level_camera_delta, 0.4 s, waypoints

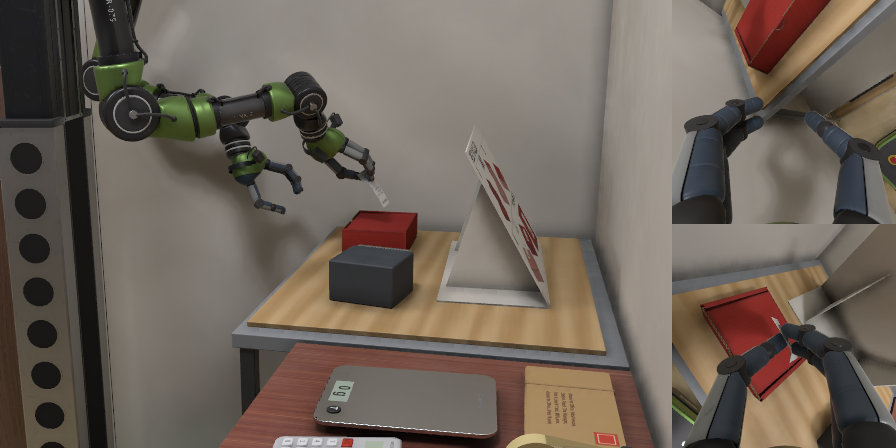R 63 300 1708, 75 62 20, 60 -54 -59, 0, tips 0 -4 145, 12 6 146, -12 14 145. L -112 372 1819, 76 64 -1, -56 66 -50, 45, tips 0 32 145, 12 -31 146, -12 -30 147. Base. Camera 468, 0 23 97, 100 0 0

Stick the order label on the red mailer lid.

R520535495497493494500t500504498i500495498m500496499 L500499501500501500499t500500500i500500500m500500500 B500500500
